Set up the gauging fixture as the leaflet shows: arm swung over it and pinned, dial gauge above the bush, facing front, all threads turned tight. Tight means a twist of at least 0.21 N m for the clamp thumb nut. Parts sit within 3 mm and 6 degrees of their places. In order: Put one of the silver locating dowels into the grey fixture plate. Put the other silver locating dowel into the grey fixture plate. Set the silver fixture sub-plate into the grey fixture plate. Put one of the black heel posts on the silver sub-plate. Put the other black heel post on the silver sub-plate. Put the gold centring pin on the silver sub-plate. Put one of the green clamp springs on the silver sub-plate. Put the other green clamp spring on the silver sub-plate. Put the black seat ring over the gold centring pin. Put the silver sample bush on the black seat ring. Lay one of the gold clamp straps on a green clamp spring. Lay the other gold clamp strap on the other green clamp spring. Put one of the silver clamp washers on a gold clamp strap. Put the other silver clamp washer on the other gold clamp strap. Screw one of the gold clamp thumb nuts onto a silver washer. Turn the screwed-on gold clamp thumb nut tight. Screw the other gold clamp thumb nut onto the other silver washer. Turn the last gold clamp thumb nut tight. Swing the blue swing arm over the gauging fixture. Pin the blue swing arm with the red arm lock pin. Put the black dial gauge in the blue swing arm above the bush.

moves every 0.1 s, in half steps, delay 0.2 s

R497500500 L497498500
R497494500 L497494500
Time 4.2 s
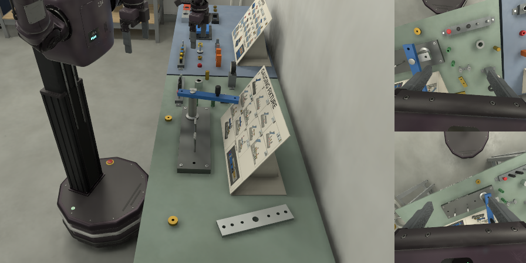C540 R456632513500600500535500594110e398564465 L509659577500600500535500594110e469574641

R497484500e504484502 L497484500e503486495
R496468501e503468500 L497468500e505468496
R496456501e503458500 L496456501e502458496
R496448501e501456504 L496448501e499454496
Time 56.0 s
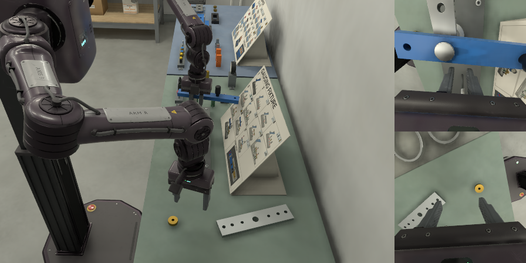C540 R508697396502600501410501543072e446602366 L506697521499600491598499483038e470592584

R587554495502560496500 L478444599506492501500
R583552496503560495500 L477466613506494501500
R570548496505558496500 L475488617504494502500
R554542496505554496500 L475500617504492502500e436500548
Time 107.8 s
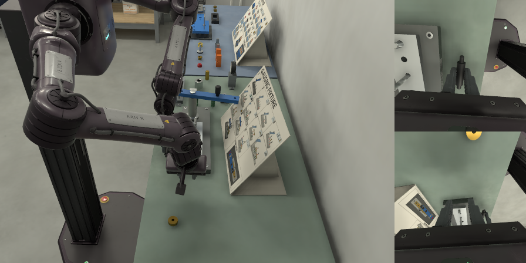C540 R500700428503591542400500506030e439599371 L481723479500600500400500510015e493614539

L498498501499500498500
hold
hold
L498498504
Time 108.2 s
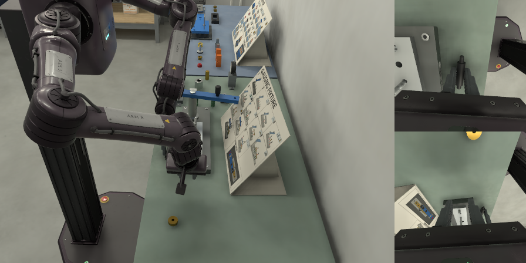C540 R500700428503591542400500506030e439599371 L481725479500600500401500511015e493615540

hold
R498498504
R497498505
R497498505
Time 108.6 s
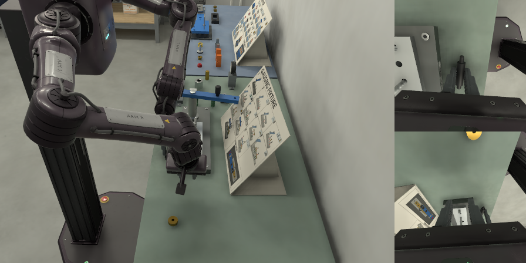C540 R500700428503591542400500506030e439599371 L481725479500600500401500511015e493615540

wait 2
L498500501
L498506501
L497510503
L497508503
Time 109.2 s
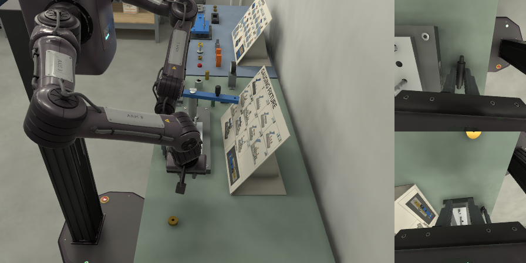C540 R500700429503591542400500506030e439599371 L481725479500600500401500511015e492615539

L497506503
L497506503500500500511
hold
L498500501
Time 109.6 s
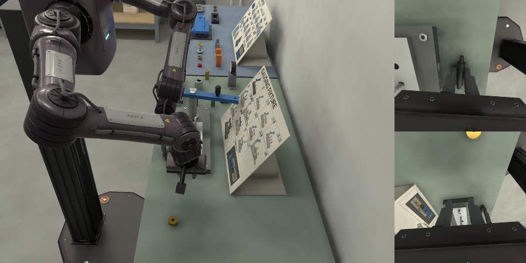C540 R500700428503591542400500506030e439599371 L481727479500600500401500511015e492616539

hold
hold
hold
hold
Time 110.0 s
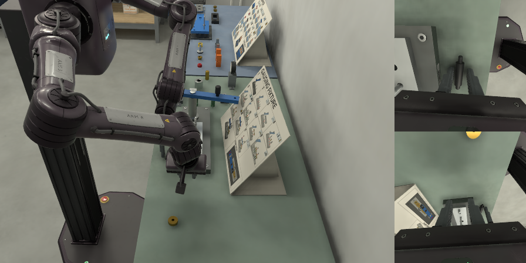C540 R500700428503591542400500506030e439599371 L481728479500600500401500511026e492616539

hold
hold
hold
L498500504
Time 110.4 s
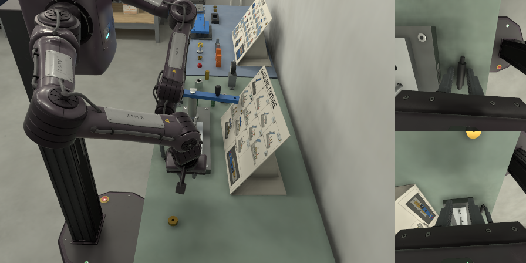C540 R500700428503591542400500506030e439599371 L481728479500600500401500511026e492616539

hold
hold
L497498503
L494494502
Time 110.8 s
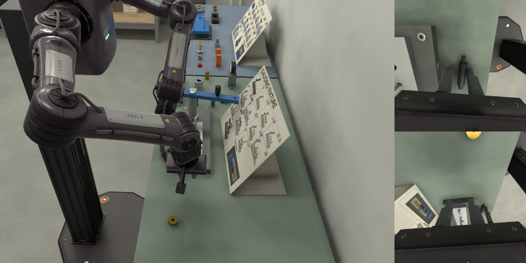C540 R500700428503591542400500506030e439599371 L481728479500600500401500511026e492616539

L494488502
L497476503
L497462503500500500504
L498446504500496500500
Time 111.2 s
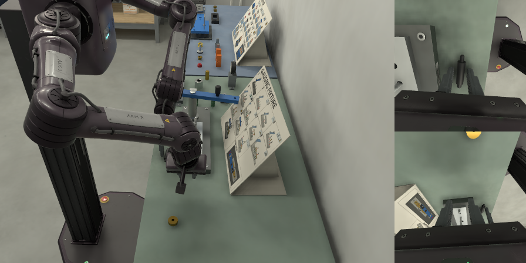C540 R500700428503591542400500506030e439599371 L480725479500600500401500511026e493615540

L498436507500490500500
L499428511502482499500
L500422518503474500500
L500420528503466500500
